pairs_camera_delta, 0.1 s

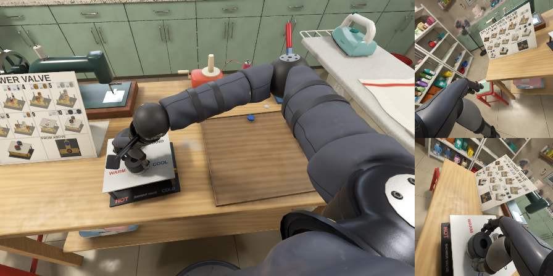R -210 65 558, 0 64 77, -89 -35 30, 62, tips 15 8 124, 24 85 126, 6 85 125, -10 40 64, -21 39 58. L -524 257 148, 0 64 76, 65 58 -49, 96, tips 15 12 123, 21 -106 124, 4 -106 125, -13 -107 122, -28 -104 102. Base. Head -30 50. Camera 592, 0 -64 -77

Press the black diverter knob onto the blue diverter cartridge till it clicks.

R: position x=+0 y=-4 z=-5 grip=-3 thumb thumb_x=+0 thumb_y=+3 thumb_z=+0 index index_x=+0 index_y=-1 index_z=+0 middle middle_x=+0 middle_y=-2 middle_z=+0 ring ring_x=+0 ring_y=+0 ring_z=+2 little little_x=+0 little_y=+0 little_z=+1 | L: position x=+0 y=+0 z=+0 thumb thumb_x=+0 thumb_y=+0 thumb_z=+0 | base forward=+0 left=+0 turn_left=+0.0
